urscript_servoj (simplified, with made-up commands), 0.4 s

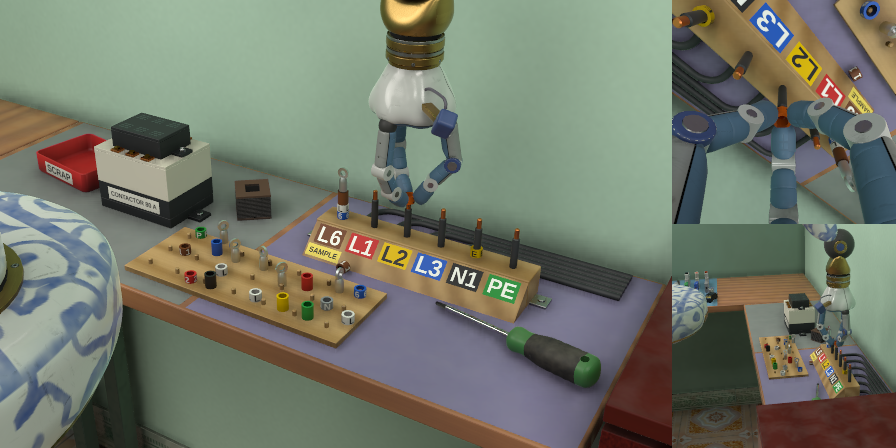R joints 11 50 6 87 -7 43 -117, 582 -67 806, 0 0 -100, -41 91 0, 7, tips 0 -14 145, 10 5 146, -9 5 145. Torso joints 519. Base. Camera -151 -544 1243, 69 54 -48, 62 -78 1
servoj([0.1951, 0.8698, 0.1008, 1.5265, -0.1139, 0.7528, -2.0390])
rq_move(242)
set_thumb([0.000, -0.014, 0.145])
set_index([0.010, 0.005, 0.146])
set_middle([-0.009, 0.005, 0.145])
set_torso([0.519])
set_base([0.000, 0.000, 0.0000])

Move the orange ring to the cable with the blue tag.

servoj([0.1954, 0.8660, 0.1016, 1.5247, -0.1138, 0.7592, -2.0390])
rq_move(255)
set_thumb([0.000, -0.003, 0.140])
set_index([-0.004, -0.003, 0.137])
set_middle([0.005, -0.003, 0.137])
